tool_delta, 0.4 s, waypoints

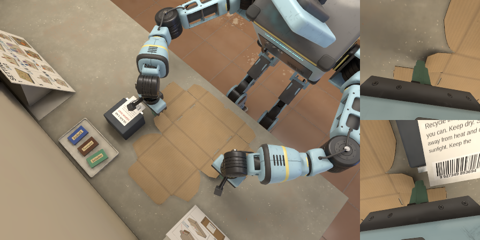R -94 1008 462, 3 100 -3, -71 4 71, 0. L 174 1007 198, -2 100 3, -71 -4 70, 0. Base. Camera 1039, 1 92 39, 100 -1 0

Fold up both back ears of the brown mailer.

R500502512505500500501 L500498512495500500500 B500500500
